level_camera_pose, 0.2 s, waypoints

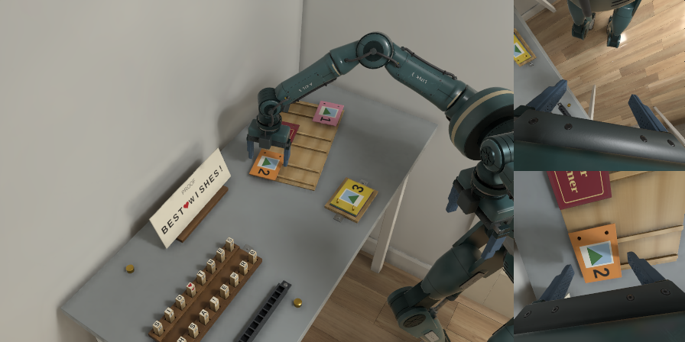R 29 1110 1124, 0 100 0, 95 0 -31, 95. L 411 835 647, 0 100 0, 32 0 -95, 110. Base. Camera 1155, 0 72 69, 100 0 0
R507777531500600500595500469095 L603709412500600500532500405110 B500500500

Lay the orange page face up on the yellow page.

R507779531500600500595500468095
